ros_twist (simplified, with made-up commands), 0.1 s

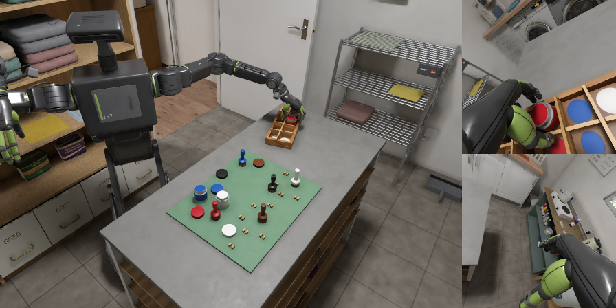R 410 -270 381, 0 0 -100, 100 0 0, 96, tips 15 -12 123, 21 106 124, 4 106 125, -13 107 122, -28 104 102. L 101 795 64, 1 1 -100, -48 -88 -1, 68, tips 15 -5 125, 24 -88 126, 6 -88 126, -10 -41 62, -21 -40 56. Base. Camera 1272 53 908, -74 26 -62, 34 94 0

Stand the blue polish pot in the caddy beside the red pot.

right_twist: {linear: {x: 0.000, y: 0.000, z: 0.000}, angular: {x: 0.00, y: 0.00, z: 0.00}}
right_gripper: {position: 0.096}
right_thumb: {thumb_x: 0.000, thumb_y: 0.000, thumb_z: 0.000}
right_index: {index_x: 0.000, index_y: 0.000, index_z: 0.000}
right_middle: {middle_x: 0.000, middle_y: 0.000, middle_z: 0.000}
right_ring: {ring_x: 0.000, ring_y: 0.000, ring_z: 0.000}
right_little: {little_x: 0.000, little_y: 0.000, little_z: 0.000}
left_twist: {linear: {x: 0.003, y: -0.002, z: 0.007}, angular: {x: 0.00, y: 0.00, z: 0.00}}
left_gripper: {position: 0.067}
left_thumb: {thumb_x: 0.000, thumb_y: 0.000, thumb_z: 0.000}
left_index: {index_x: 0.000, index_y: 0.000, index_z: 0.000}
left_middle: {middle_x: 0.000, middle_y: 0.000, middle_z: 0.000}
left_ring: {ring_x: 0.000, ring_y: 0.000, ring_z: 0.000}
left_little: {little_x: 0.005, little_y: 0.005, little_z: 0.013}
cmd_vel: {linear: {x: 0.000, y: 0.000}, angular: {z: 0.00}}
